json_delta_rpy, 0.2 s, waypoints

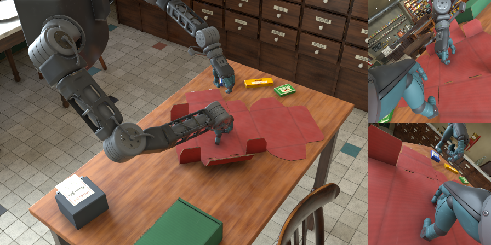R 492 -10 799, 1 1 -100, 19 98 2, 28, tips 16 17 106, 16 76 108, 6 44 74, -10 40 66. L 483 178 876, 9 -11 -99, -64 75 -14, 28, tips 16 -17 107, 16 -77 107, 6 -44 74, -10 -40 66. Base. Camera 597 -1230 1914, -15 75 -65, 99 16 -5

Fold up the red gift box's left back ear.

{"right": {"position": {"x": -10.3, "y": -2.1, "z": -16.2}, "rotation": {"roll": -0.2, "pitch": 0.8, "yaw": 0.0}, "grip": 0.35, "thumb": {"thumb_x": 4.1, "thumb_y": -4.0, "thumb_z": 1.0}, "index": {"index_x": -1.6, "index_y": 5.4, "index_z": 1.7}, "middle": {"middle_x": 0.0, "middle_y": 0.0, "middle_z": -0.1}, "ring": {"ring_x": 0.0, "ring_y": 0.1, "ring_z": 0.0}}, "left": {"position": {"x": 31.1, "y": 19.8, "z": -28.0}, "rotation": {"roll": 0.2, "pitch": 0.5, "yaw": 1.5}, "thumb": {"thumb_x": 0.3, "thumb_y": 0.8, "thumb_z": -0.6}, "index": {"index_x": -0.1, "index_y": 0.5, "index_z": 0.6}, "middle": {"middle_x": 0.0, "middle_y": 0.0, "middle_z": -0.1}, "ring": {"ring_x": 0.0, "ring_y": 0.0, "ring_z": -0.1}}, "base": {"forward": 0.2, "left": -0.1, "turn_left": 0.0}}
